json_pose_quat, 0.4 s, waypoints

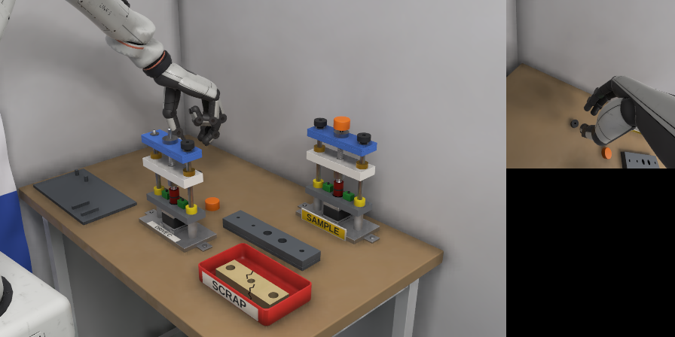R 739 243 106, -2 -1 -100, 94 -35 -1, 33, tips 22 39 176, 34 94 178, 9 94 178, -14 58 93, -31 55 85. Base. Camera -166 -754 651, 67 61 -42, 66 -75 -1
{"arm": {"position": [0.739, 0.243, 0.106], "rotation": [0.000, 0.823, 0.568, -0.013], "gripper": 0.033, "thumb": [0.022, 0.039, 0.176], "index": [0.034, 0.094, 0.178], "middle": [0.009, 0.094, 0.178], "ring": [-0.014, 0.058, 0.093], "little": [-0.031, 0.055, 0.085]}, "base": [0.000, 0.000, 0.000]}

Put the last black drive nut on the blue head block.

{"arm": {"position": [0.740, 0.242, 0.021], "rotation": [-0.002, 0.817, 0.577, -0.003], "little": [-0.030, 0.055, 0.085]}}
